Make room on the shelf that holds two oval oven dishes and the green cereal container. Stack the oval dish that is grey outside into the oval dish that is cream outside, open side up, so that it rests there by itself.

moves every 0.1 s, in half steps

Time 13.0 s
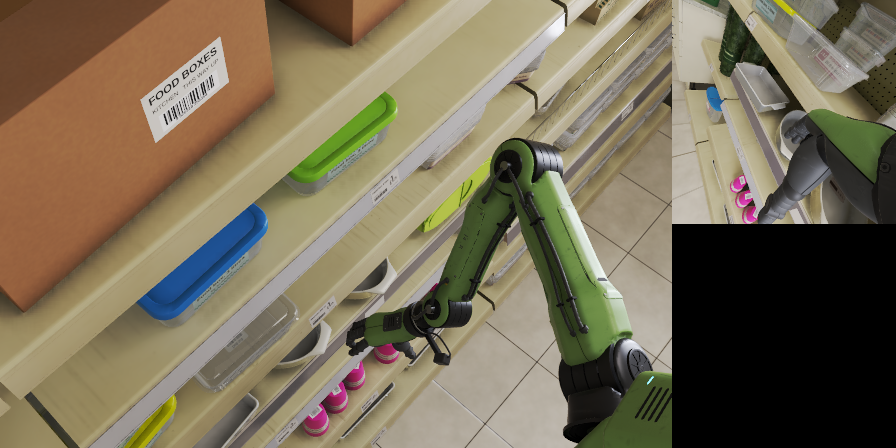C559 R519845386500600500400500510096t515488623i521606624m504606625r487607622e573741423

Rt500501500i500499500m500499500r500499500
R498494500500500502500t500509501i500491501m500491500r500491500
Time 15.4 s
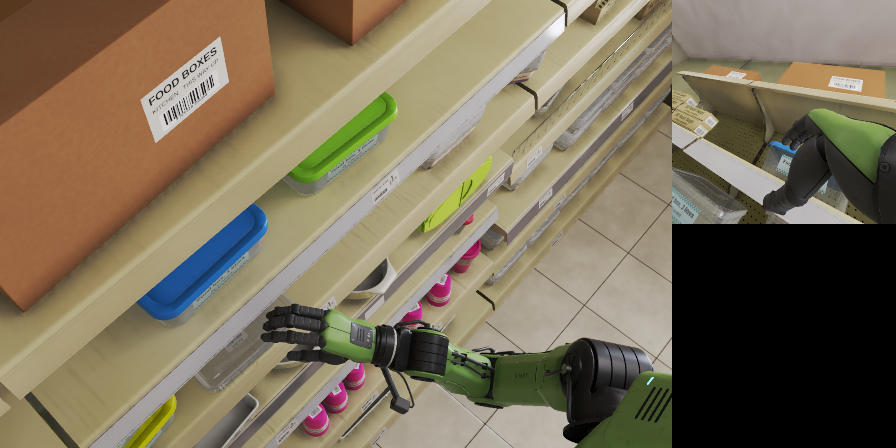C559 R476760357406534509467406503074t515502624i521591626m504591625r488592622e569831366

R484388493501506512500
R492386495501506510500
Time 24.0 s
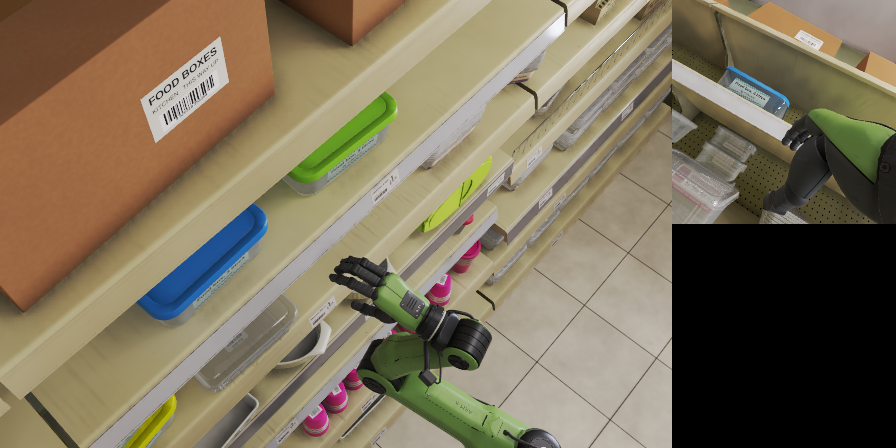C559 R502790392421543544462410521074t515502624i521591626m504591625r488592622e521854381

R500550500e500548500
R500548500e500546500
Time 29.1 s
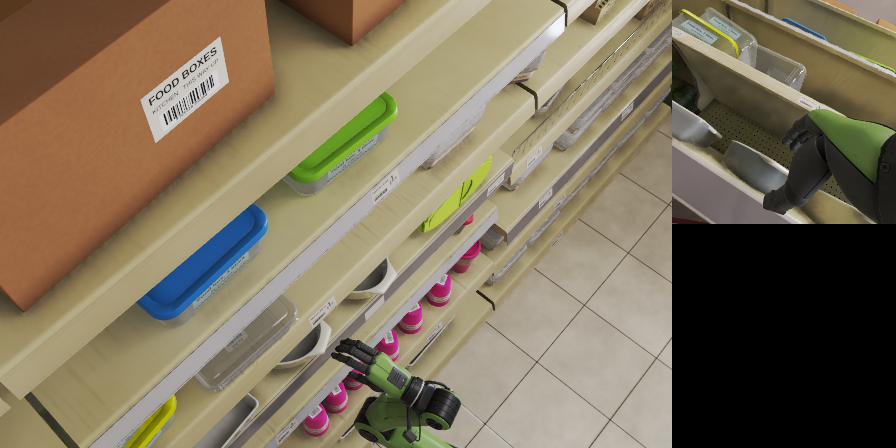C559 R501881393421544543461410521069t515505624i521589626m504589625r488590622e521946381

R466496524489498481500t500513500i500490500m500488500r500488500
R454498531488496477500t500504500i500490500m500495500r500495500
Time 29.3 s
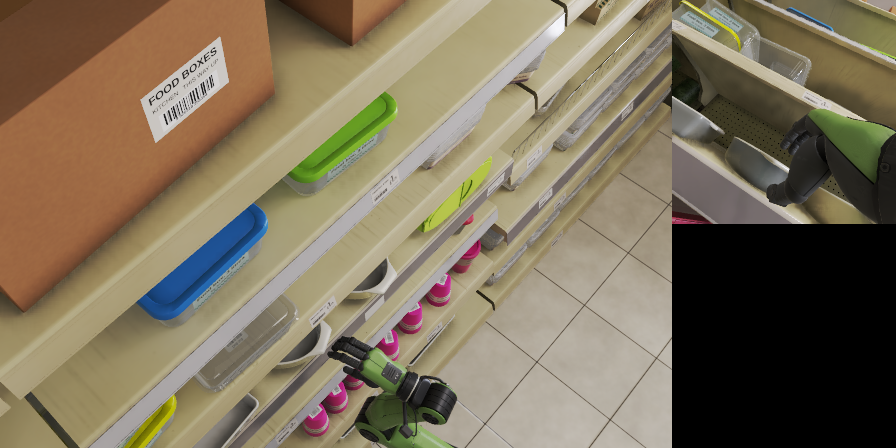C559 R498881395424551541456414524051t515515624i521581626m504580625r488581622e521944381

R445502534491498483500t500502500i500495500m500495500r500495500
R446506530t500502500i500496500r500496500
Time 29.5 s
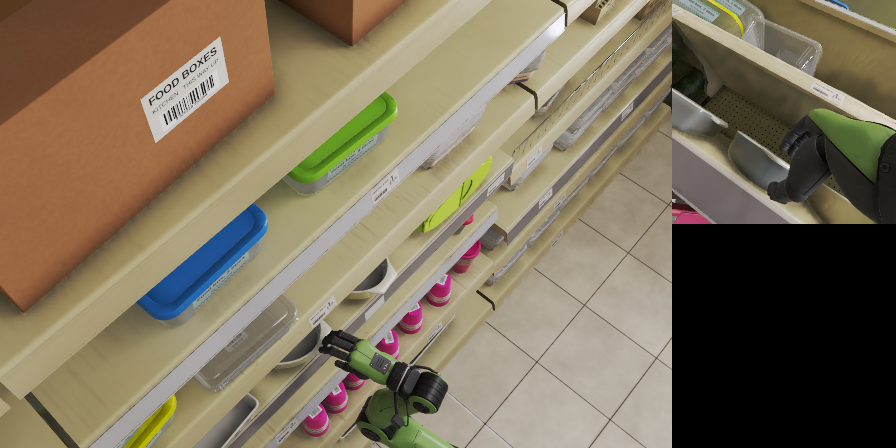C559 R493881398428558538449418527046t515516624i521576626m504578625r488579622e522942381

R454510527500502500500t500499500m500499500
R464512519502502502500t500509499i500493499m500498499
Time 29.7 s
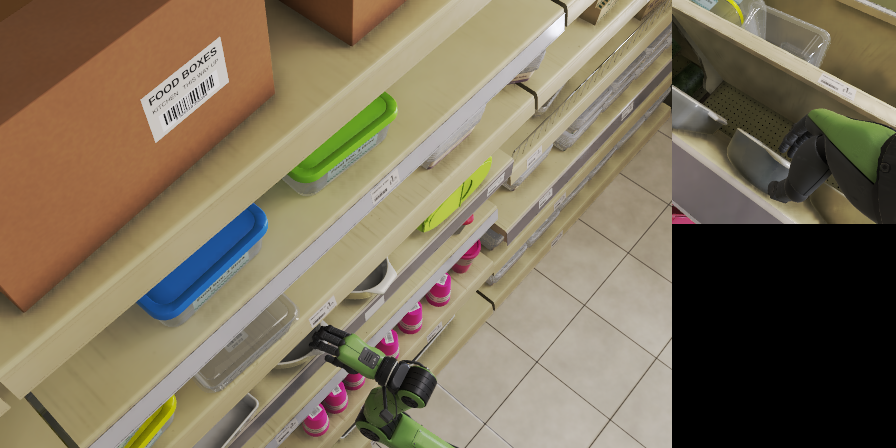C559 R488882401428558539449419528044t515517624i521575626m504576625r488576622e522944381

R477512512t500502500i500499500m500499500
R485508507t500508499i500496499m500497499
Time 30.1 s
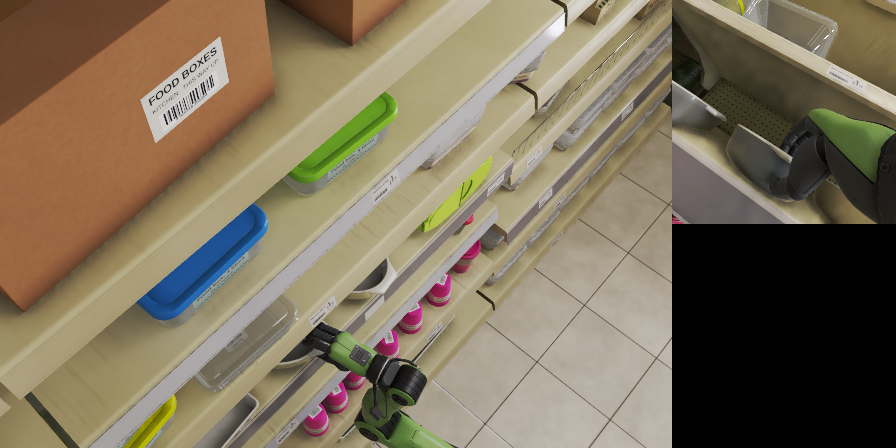C559 R484884403429558540450418528035t515523624i521572625m504574625r488576622e521947382

Rt500496501
hold
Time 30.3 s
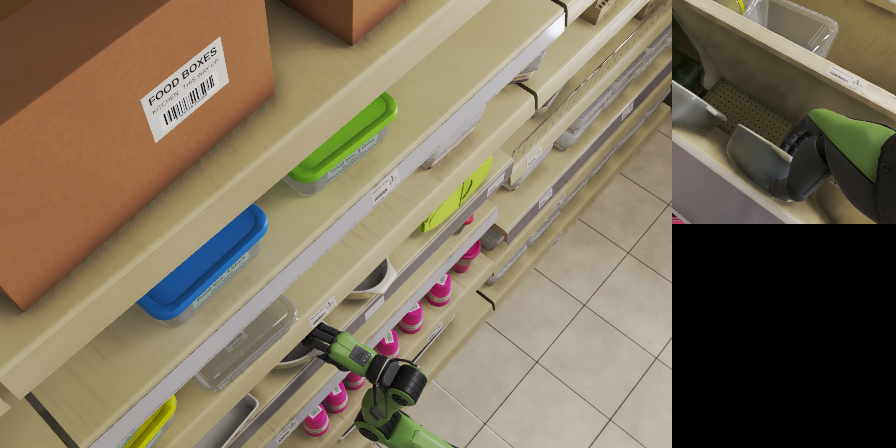C559 R484884403429558540450418528041t515519624i521574625m504575626r488576622e521947382

Rt500503500i500496500m500495499r500496500
Rt500505500m500494499r500495500
Rt500505500i500495500m500494500r500495500
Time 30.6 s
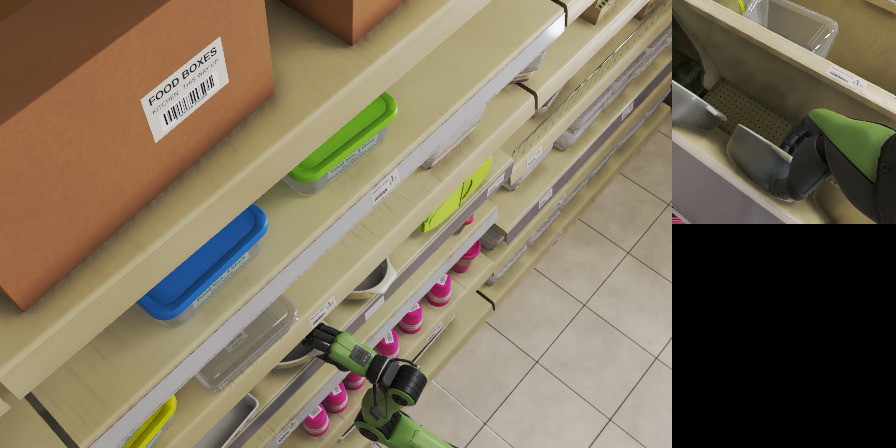C559 R484884403429558540450418528035t515521624i521572625m504571625r488572622e521947382

Rt500504500i500495500m500495500r500495500
Rt500504500i500496500m500495500r500495500
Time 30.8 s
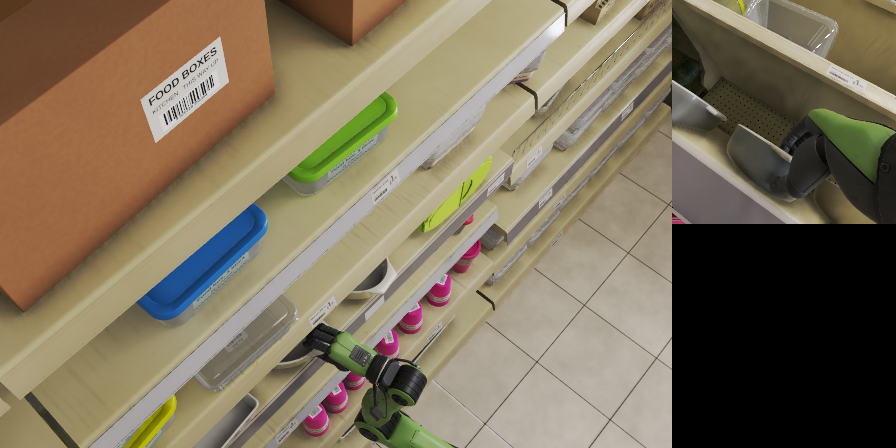C559 R484884403429558540450418528030t515524624i521569625m504568625r488570622e521947382

Rt500504500i500495500m500495500r500495500
Rt500504500i500495500m500495500r500495500
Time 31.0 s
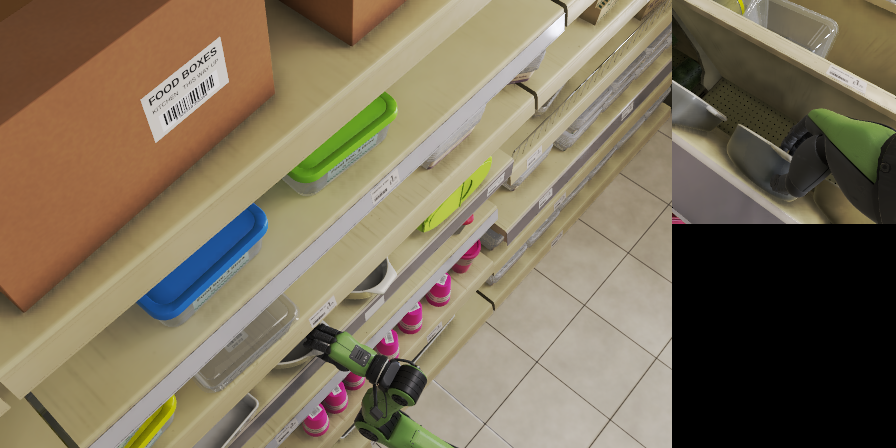C559 R484884403429558540450418528024t515526624i521566625m504565625r488567622e521947382

Rt500504500i500495500m500495500r500499500
Rt500504500i500495500m500495500
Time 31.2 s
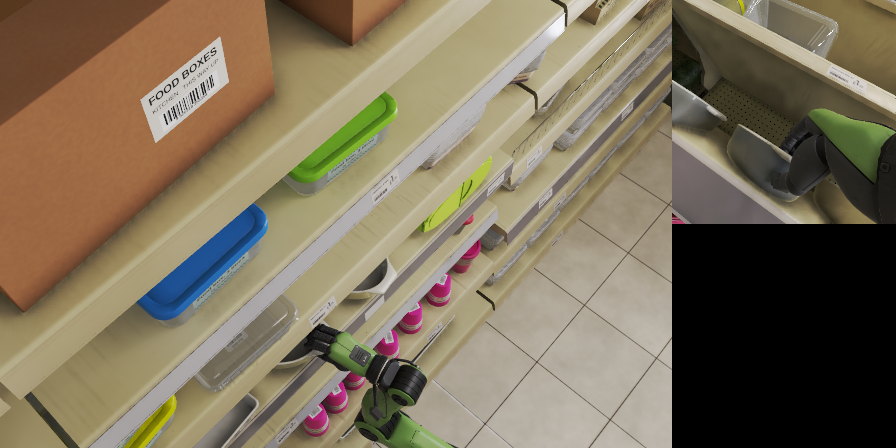C559 R484884403429558540450418528019t515528624i521563625m504562625r488565622e521947382

Rt500504500i500495500m500495500
Rt500504500i500495500m500495500
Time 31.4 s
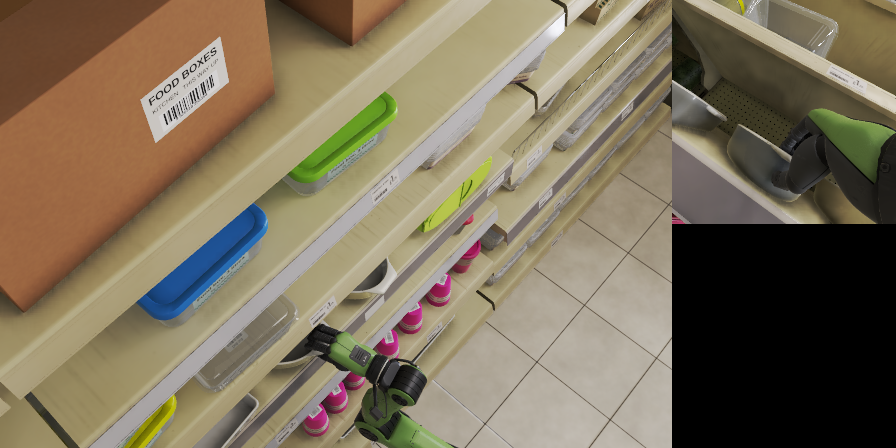C559 R484884403429558540450418528014t515531624i521560625m504559625r488566622e521947382

Rt500505500i500499500m500495500
Rt500499500m500497500
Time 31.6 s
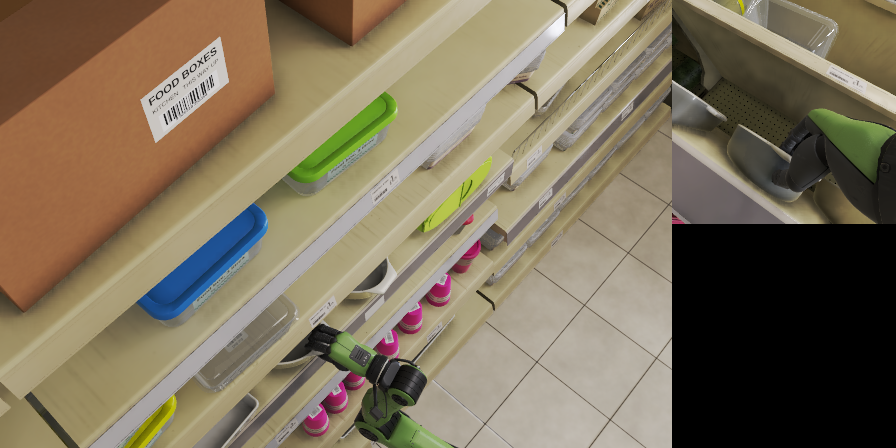C559 R484884403429558540450418528012t515531625i521560626m504557626r488566622e521947382

Rt501517494i499489496m500496497r500497499
Rt503532485i499480491m500491494r500495498
Rt506543476i499474487m501487492r500493498
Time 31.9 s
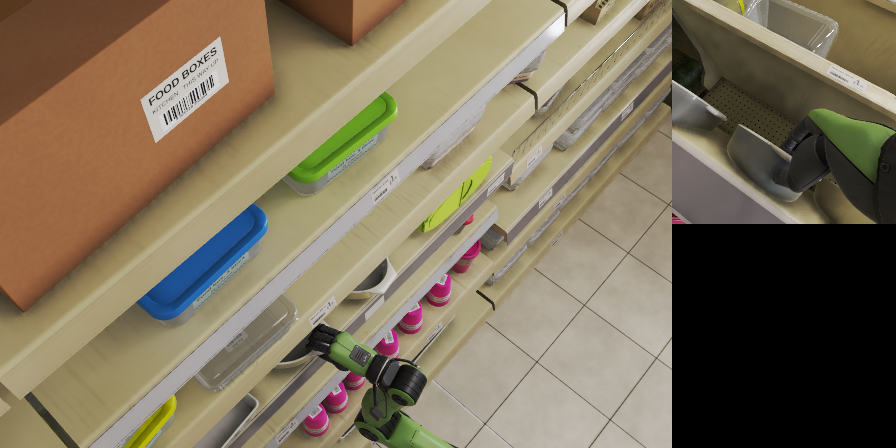C559 R484884403429558540449418528008t515534624i521557625m504556625r487565621e521947382

Rt506540477i499476488
Rt506539478i499477489
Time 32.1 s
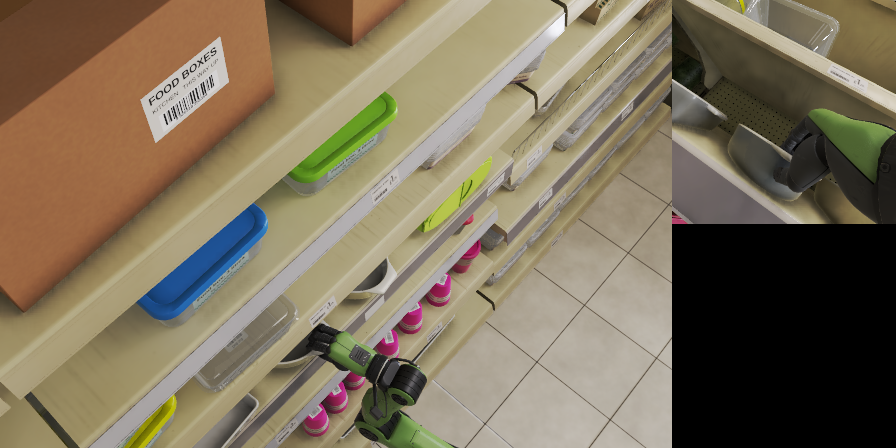C559 R484884403429558539449419528005t515536623i520557624m505556625r487564621e521947382

Rr501493498
hold
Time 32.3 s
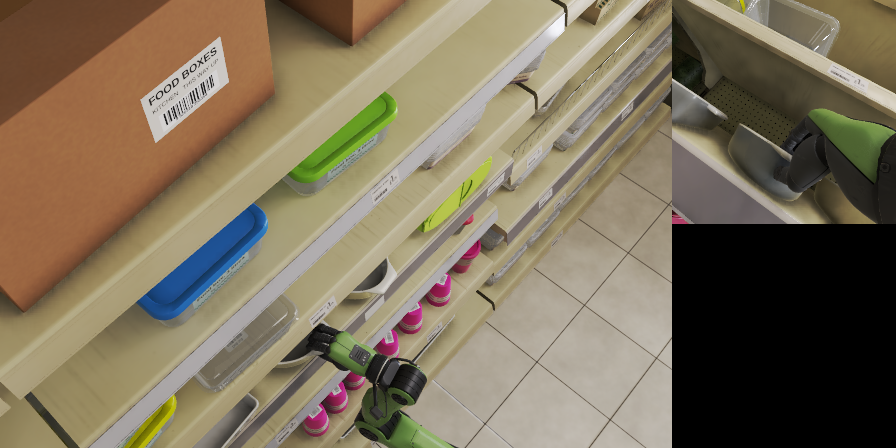C559 R484884403429559539449419528005t515536623i520557624m505556625r487564621e521946382

hold
hold
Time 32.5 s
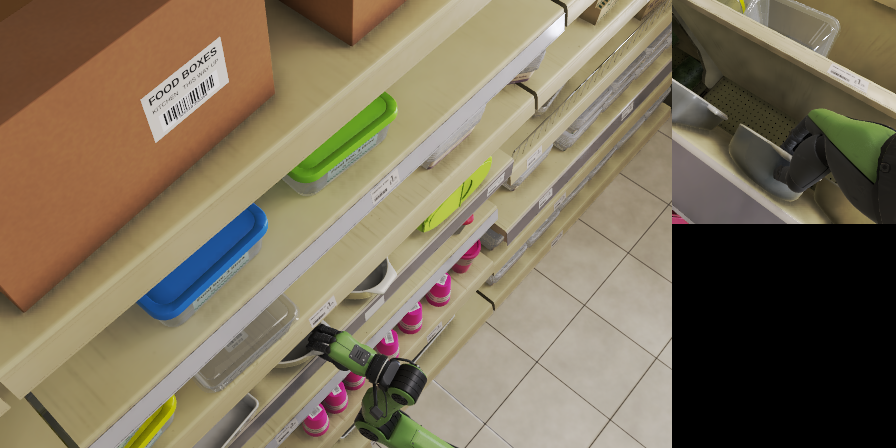C559 R484884403429559539448419528005t516536623i520557624m505556625r488564621e521946382

hold
R502496498
R502496498502500504500
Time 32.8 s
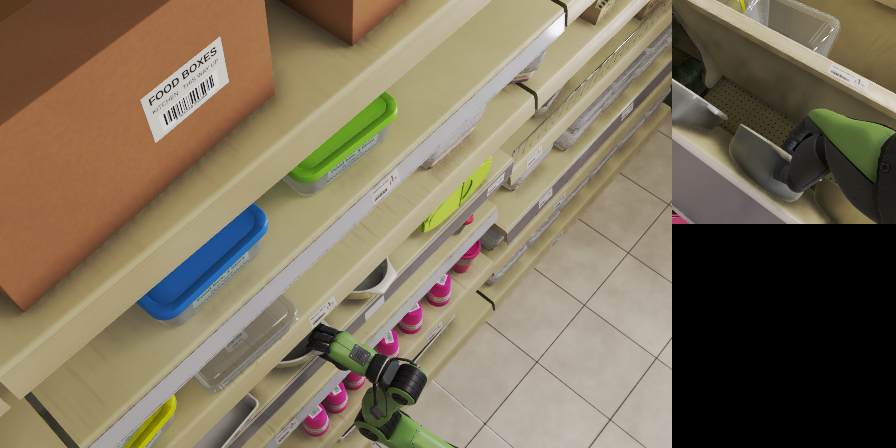C559 R484884403429559539448419528005t516536623i520557624m505556625r488563621e521946382

hold
hold
R500492498
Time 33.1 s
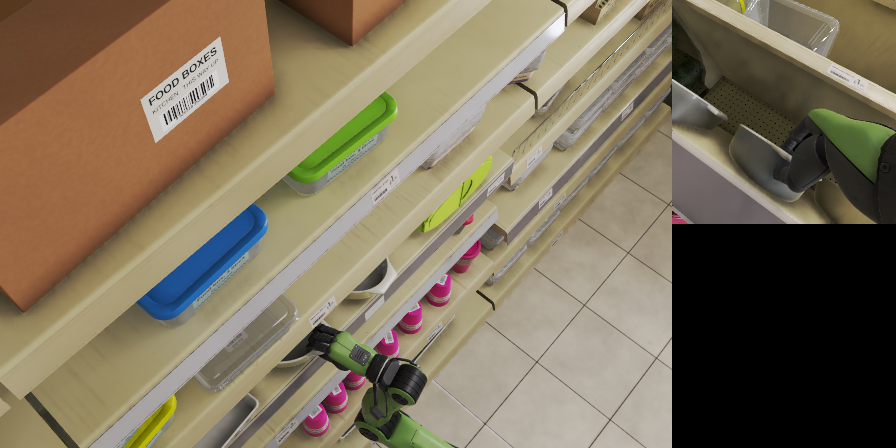C559 R484884403429559539449419528005t516536623i520557624m505556625r488563621e521946382

R502486498
R502476498504498506500
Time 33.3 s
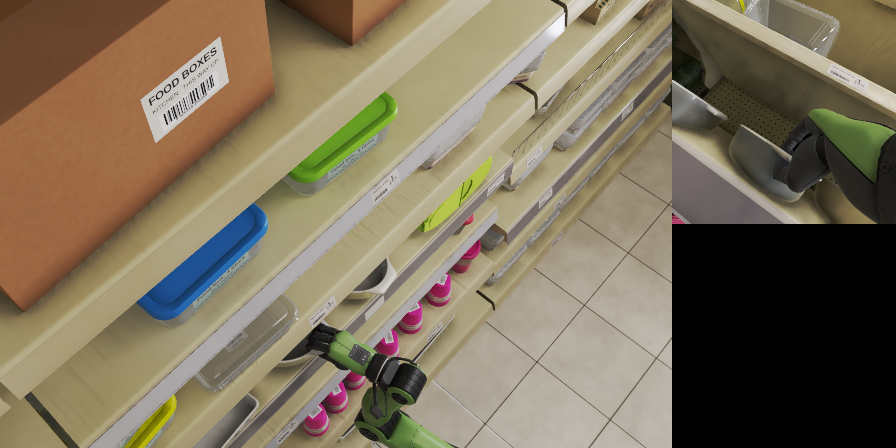C559 R484883403429559539448419528005t516536623i520557624m505555625r488563621e521946382

R502464498505498510500
R502452498507498515500
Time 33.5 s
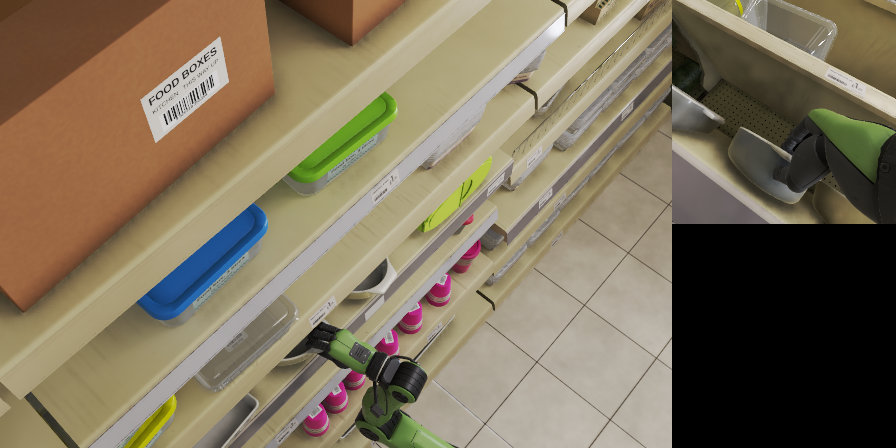C559 R484881403428558539449418527005t516536623i520557624m505556625r488563621e522944381

R502442496509498517500
R504434494509498517500
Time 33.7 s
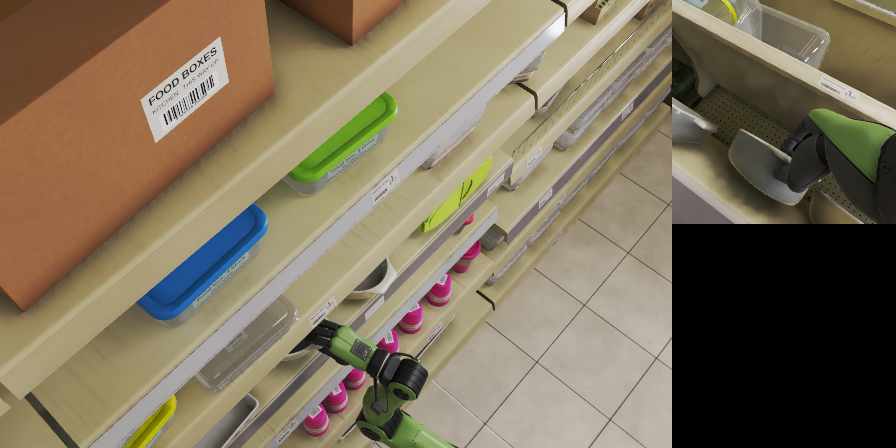C559 R484875404426554540452416525005t516536623i520558625m505556625r488563621e522941381

R502434494507496513500
R502448494
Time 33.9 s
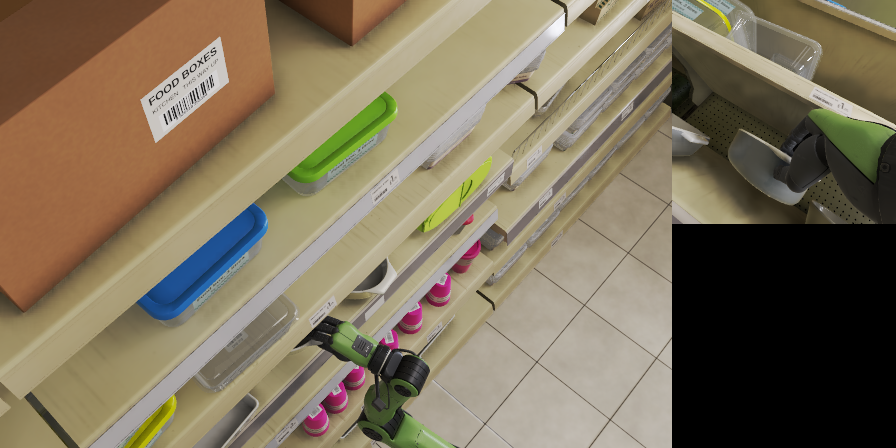C559 R484870404424551540454414524005t516536623i520558625m505556625r488563621e523936379

R502466494503498508500
R500482496t505537479m500487492r500493498
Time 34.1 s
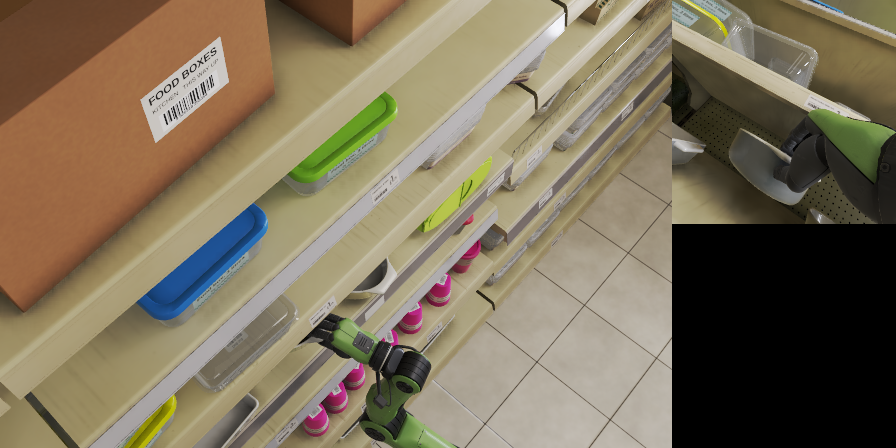C559 R484866404423551539455414523005t516536623i520558625m505556625r488563621e524934379

hold
hold
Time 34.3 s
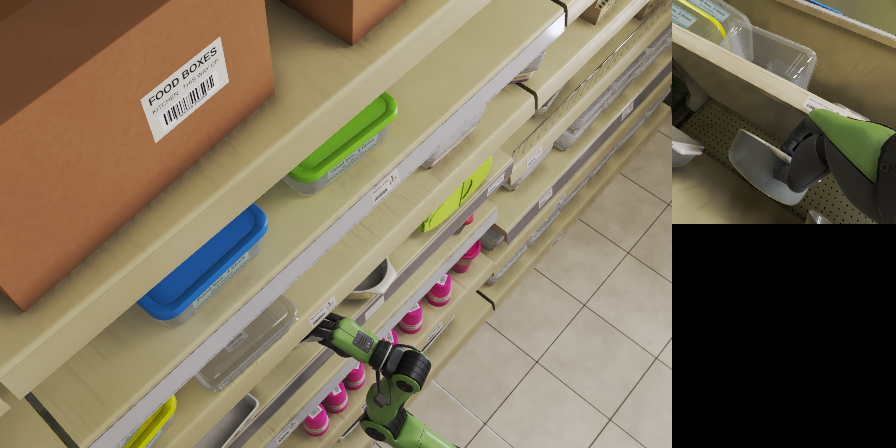C559 R484865404423550539455414523005t516536623i520558625m506556625r488562622e524933379

hold
hold
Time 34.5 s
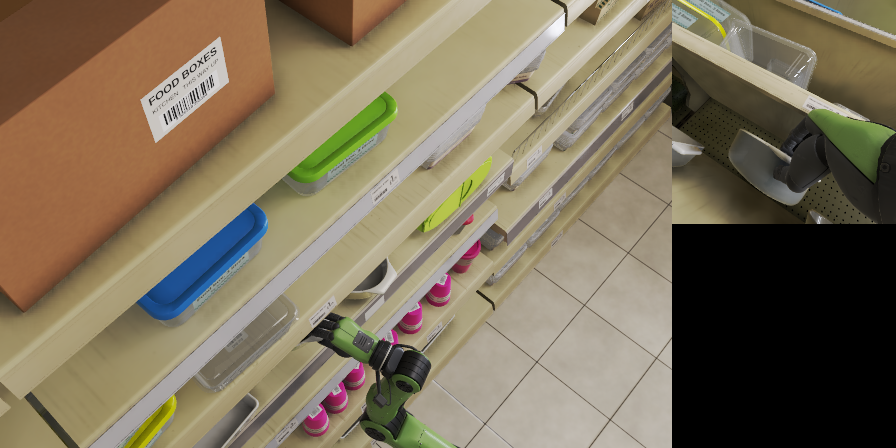C559 R484865404423550539455414523005t516536623i520558625m506556625r488563622e524933379

R500492494504500504500
R501492492
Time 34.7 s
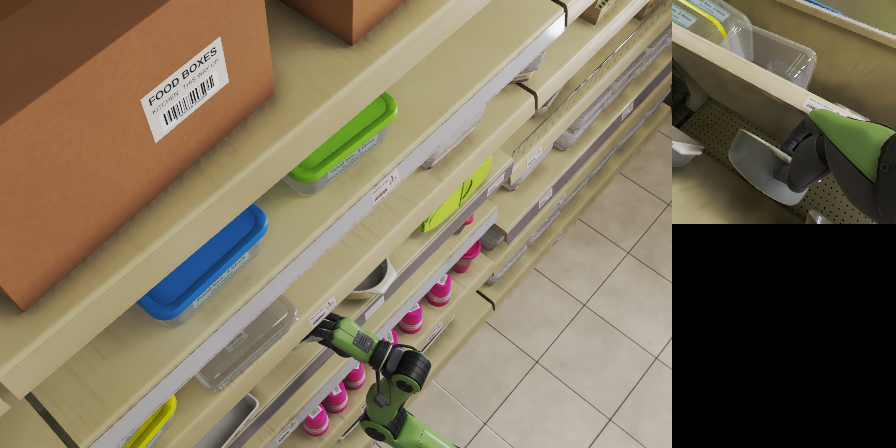C559 R484865404423550539455414523005t516536623i520558625m506556625r488562622e524933379

hold
R503492492
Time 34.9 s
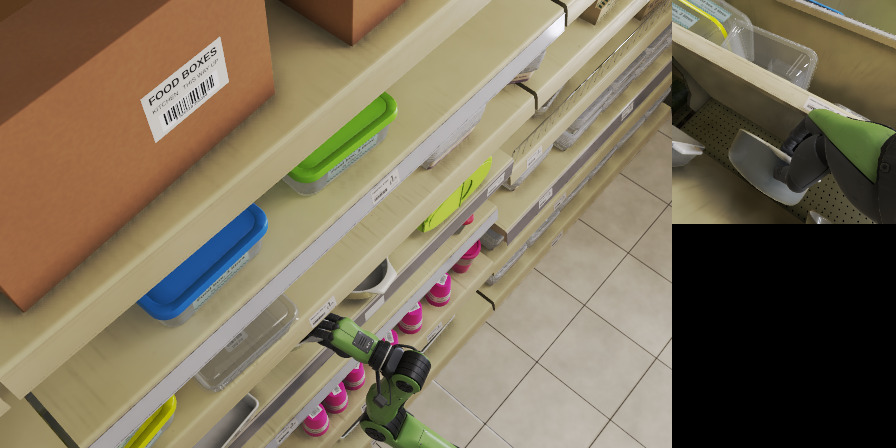C559 R484865404423550539455414522005t516536623i520558625m506556625r488562622e524933378

hold
hold
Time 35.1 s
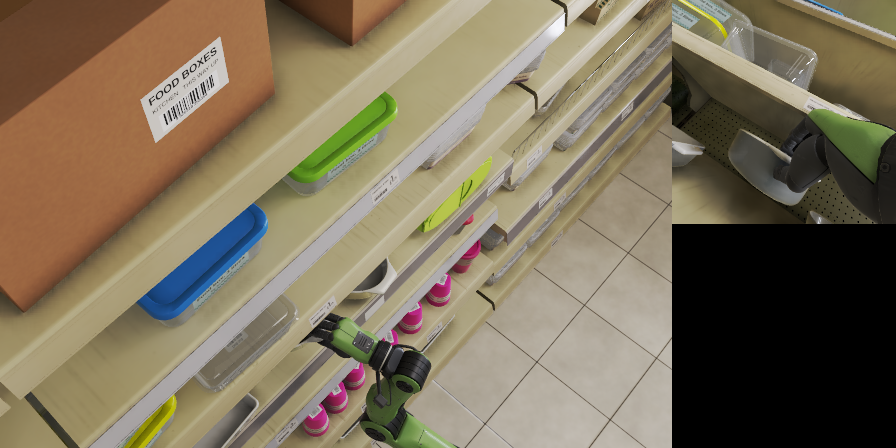C559 R484865403423550539455414522005t516536623i520558625m506556625r488562622e524933378

R504492498
R510492503504502506500
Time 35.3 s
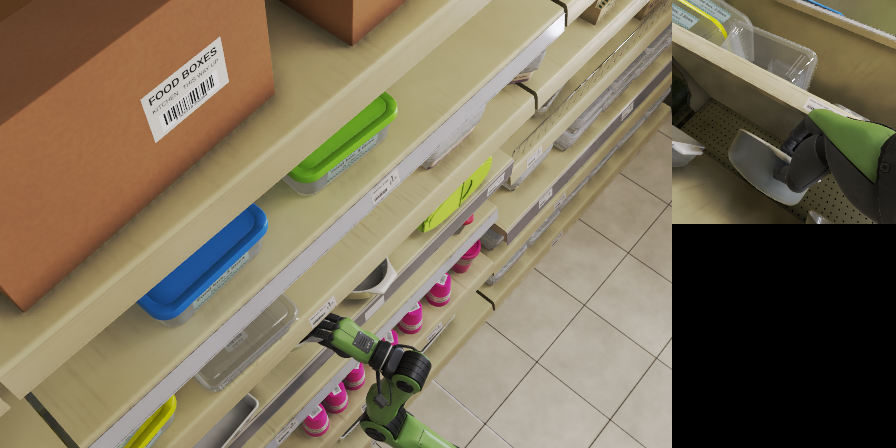C559 R484865404423550539455414522005t516536623i520558625m506556625r488562622e524933379

R519492513504504506500
R526492522503508508500t504537480m499486492r501492497
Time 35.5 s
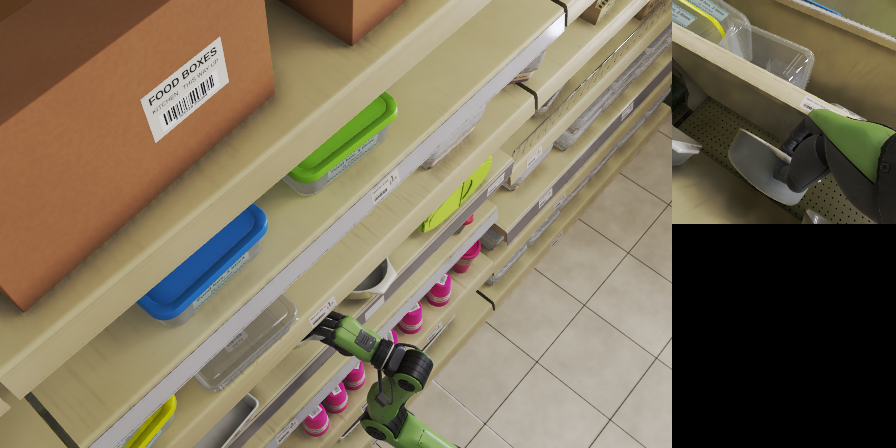C559 R486865405423550540455413523005t516536623i520557625m506556625r488562622e525933380

R536492533505510508500
R545490541505512510500
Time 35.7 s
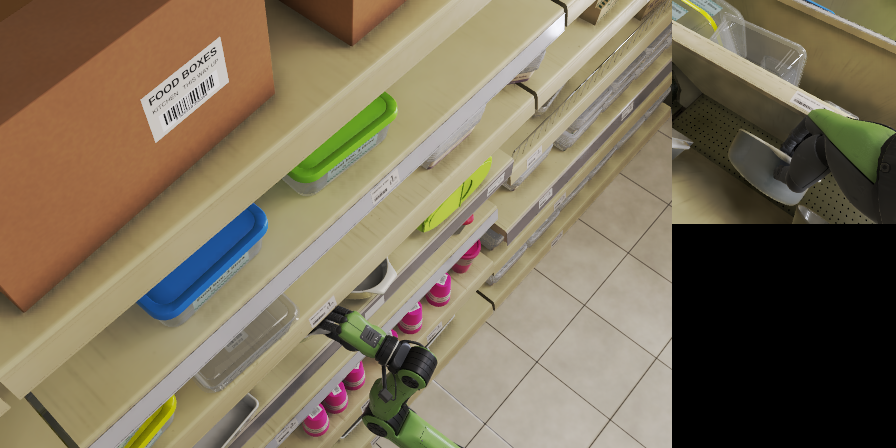C559 R489865409424549543457413523005t515536623i520557625m503555625r488562622e526933382

R552488550505514508500m502487493
R556488554505514508500
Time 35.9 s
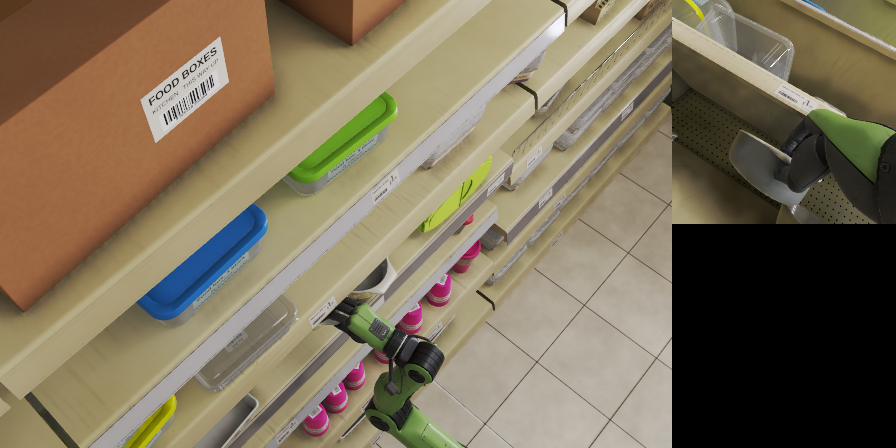C559 R495864415425547547460412525005t515536623i520557625m503555625r488562622e528933385

R556488556504514506500
R554490556504512506500
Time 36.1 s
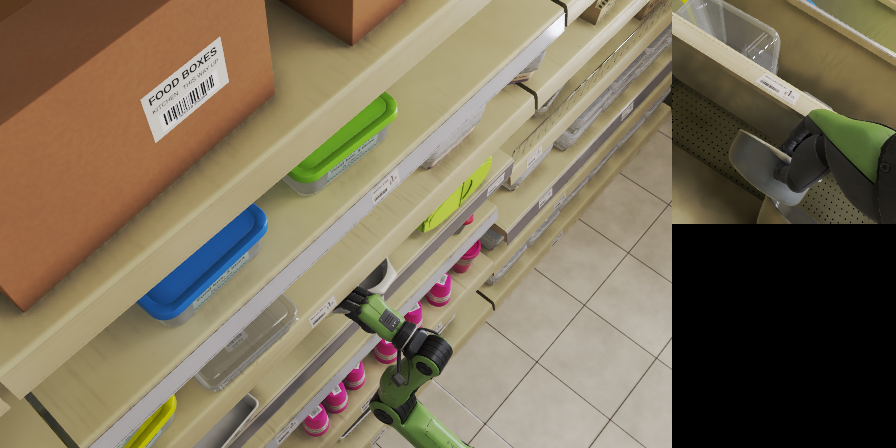C559 R501864421428547551462412527005t516536623i520557625m505555625r488562622e531933389

R554492556504512504500
R554494554504514504500m500486492r500493497
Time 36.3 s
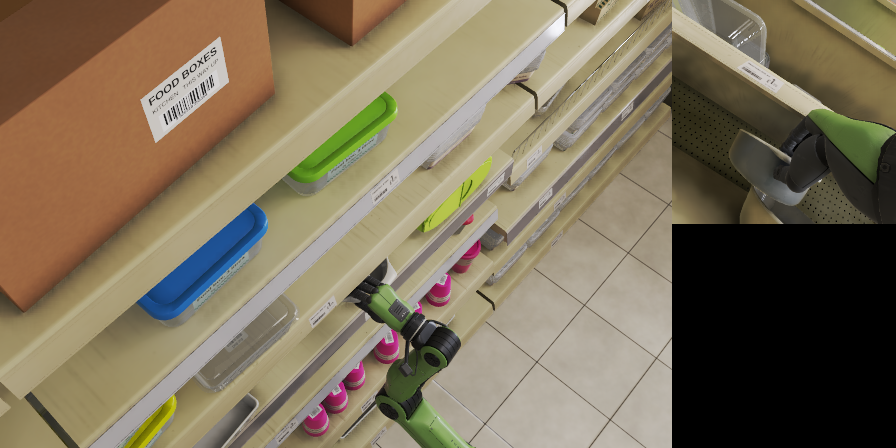C559 R506864428430547554463412528005t516536623i520557625m505555625r488562622e535933392

R549490548504514506500
R541492537504514506500
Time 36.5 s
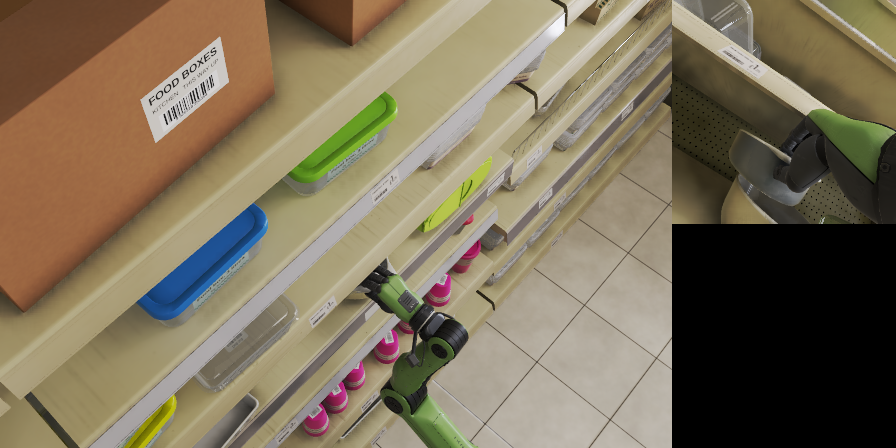C559 R512864434432546557464411530005t516536623i520557625m507555625r488562621e538933395

R532496530504512504500i499477489m498485491
R524496522504510502500
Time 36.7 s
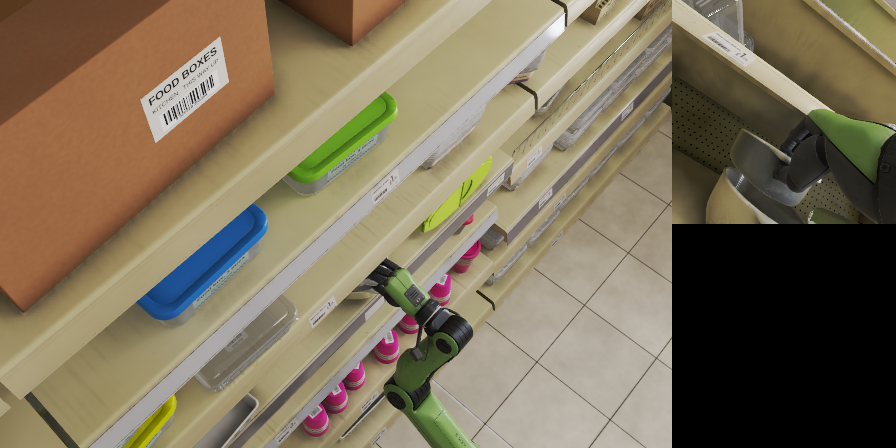C559 R516865438434546559466411531005t516536623i521557625m508555625r488561621e540933397

R515494511
R510492503504504504500
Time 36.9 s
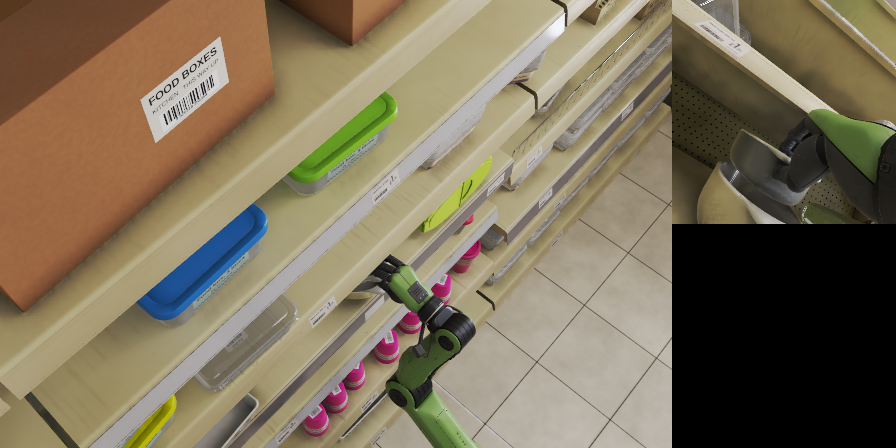C559 R517865440436546561466411532005t517536623i522557625m509555625r488561621e541934398

Ri498478490m496485490
R500488494506502504500
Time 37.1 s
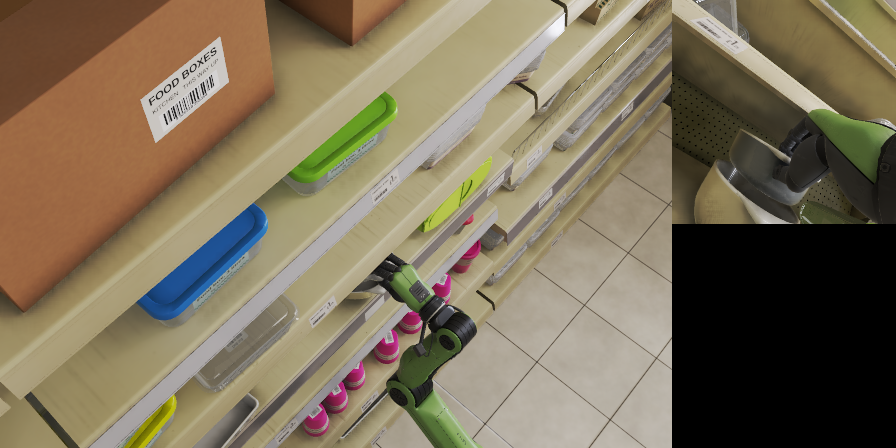C559 R518865441436546561467411532005t517536623i521557625m509555625r488561621e541934399

hold
Ri499476489
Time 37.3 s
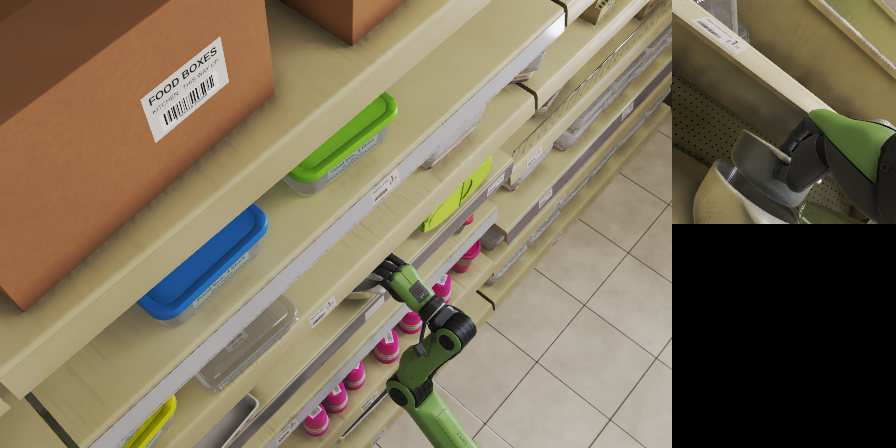C559 R518865441436546562467411532005t517536623i520558625m508555625r488561621e541934399

hold
hold
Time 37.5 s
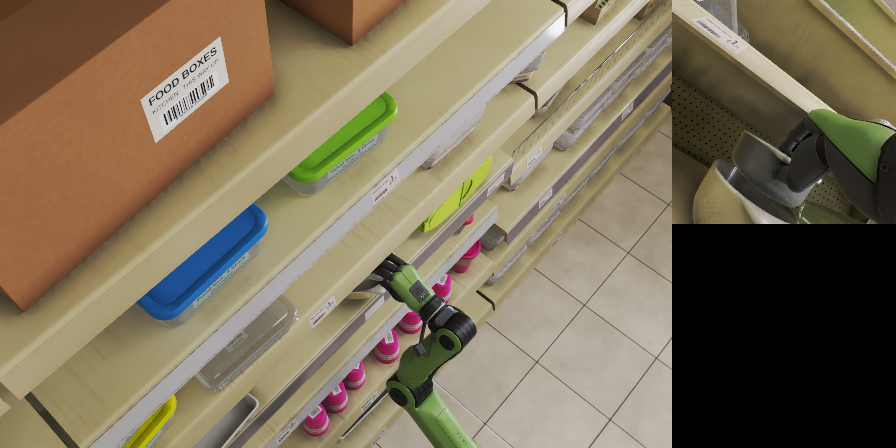C559 R518865441436546562467411532005t517536623i521557625m508555625r488560621e541934399

R499488492502498502500
R501486492500498500500i498478489
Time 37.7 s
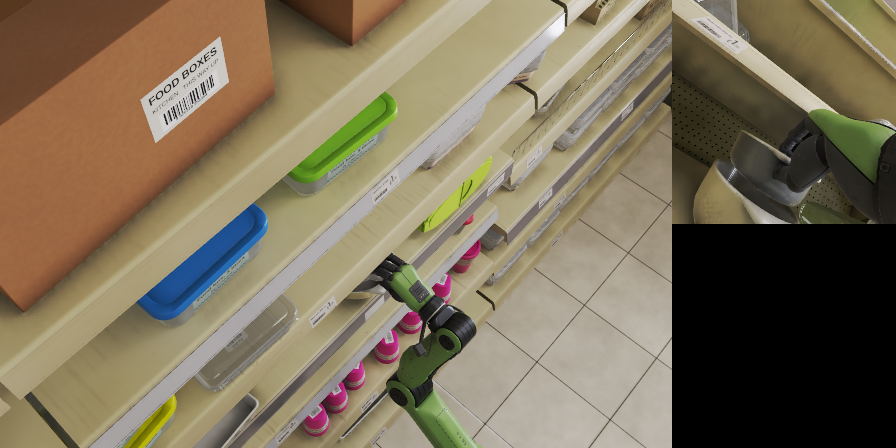C559 R518865441436547561466412532005t517535623i522557625m508555625r488561621e541934399

R503488492500496498500
R503490492500496496500
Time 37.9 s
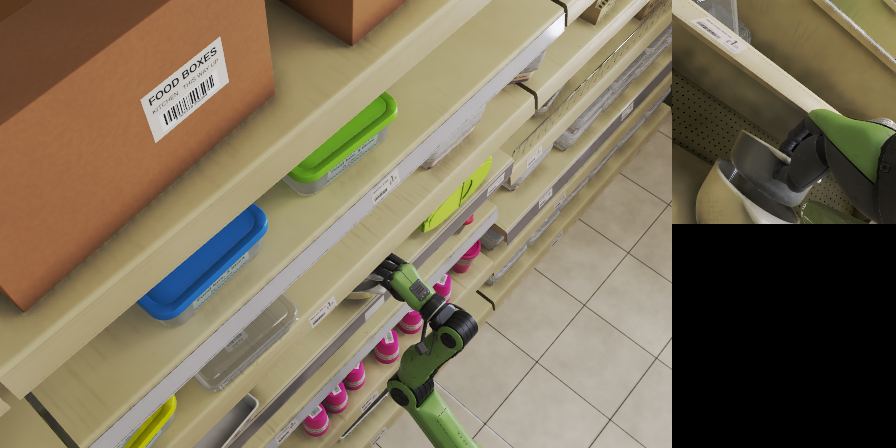C559 R518865441436549559464413533005t517536623i521557625m508555625r488561621e541932398

R499492492498494494500
R499492492498494494500
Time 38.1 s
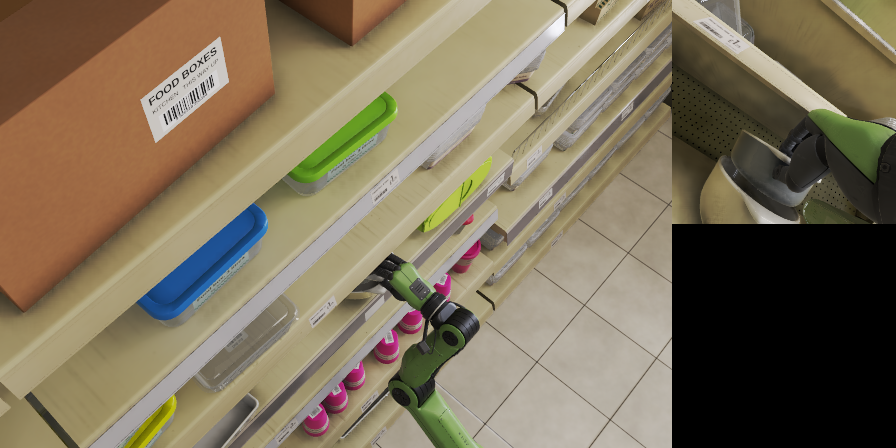C559 R518866440437552557460415534005t517535623i521557625m508555625r488561621e542931398

R501490492500496496500
R502488494502498498500
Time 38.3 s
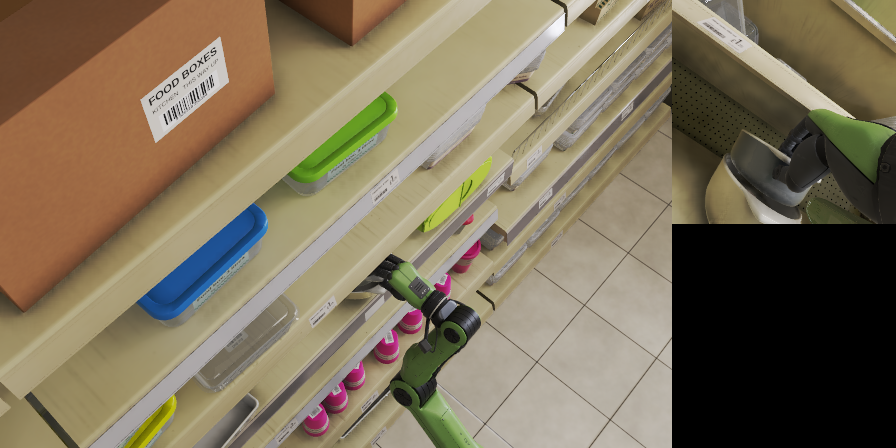C559 R518867440437555555457416534005t517535623i521557625m508555625r488561621e543929397

R502488494502498502500
R500488494502500502500
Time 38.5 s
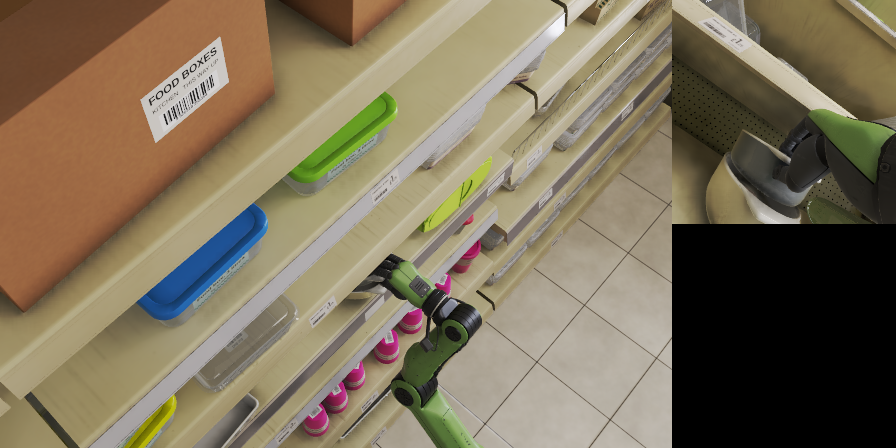C559 R518867440437556554456417534005t517536623i521557625m508555625r488561621e543928397

hold
hold
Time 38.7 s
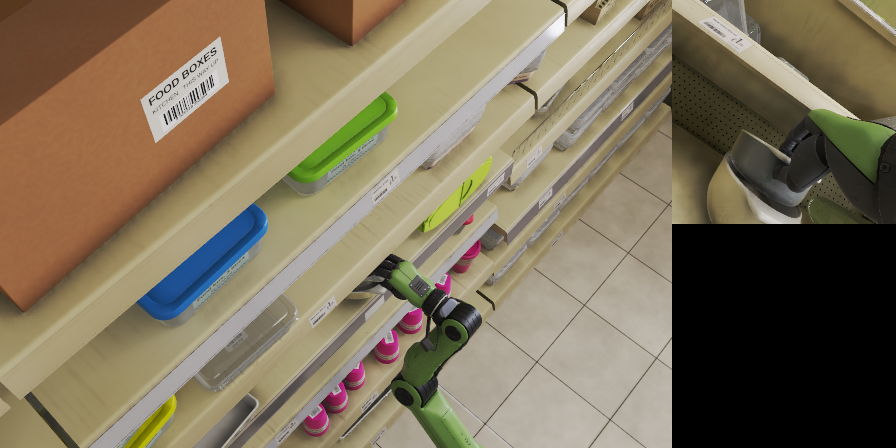C559 R518867440437557554455418534005t517535623i521557625m508555625r488561621e543928397

hold
hold
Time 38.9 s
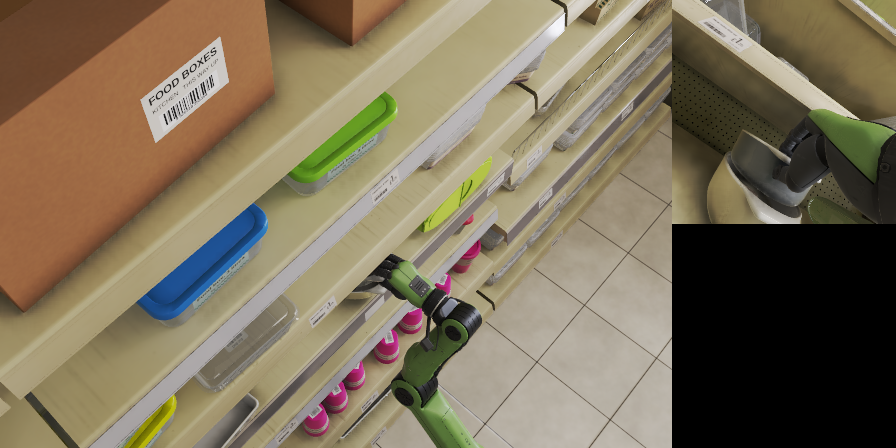C559 R518867440437556554455417534005t517536623i521557625m508555625r488561621e543928397

hold
R500484494504500504500
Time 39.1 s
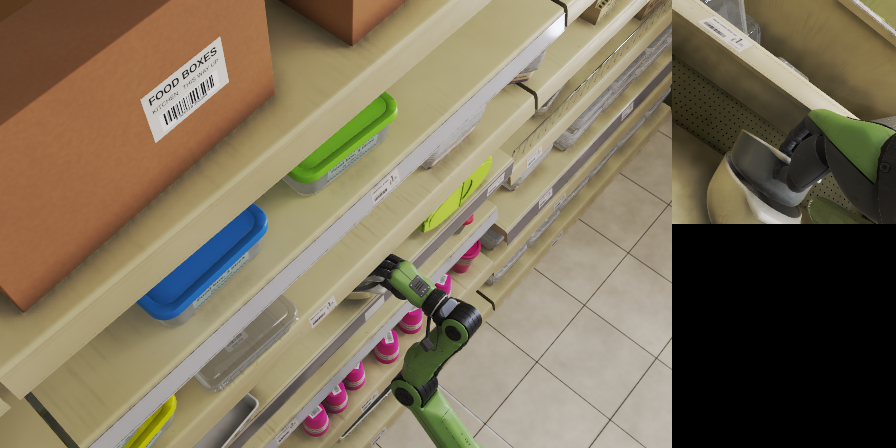C559 R518867440437556554455417534005t517535623i521557625m508555625r488561621e543928397

hold
hold
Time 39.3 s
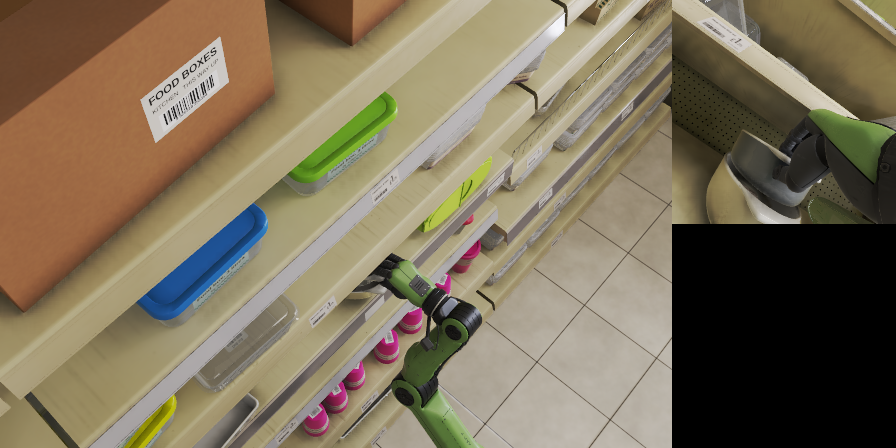C559 R518866441437556553455418534005t517536623i521557625m508555625r488561621e543928397

hold
R501488492e496490502
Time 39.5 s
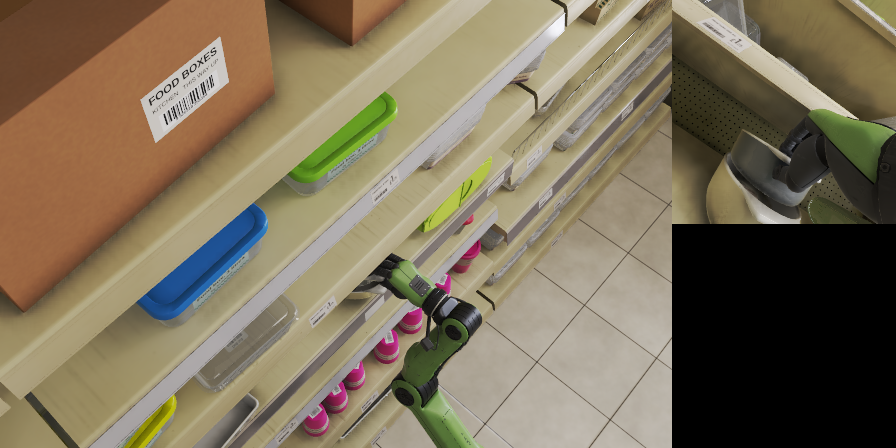C559 R518866440437556553455418534005t517536623i521557625m508555625r488561621e543928397

R501496492
R500510494e498512500
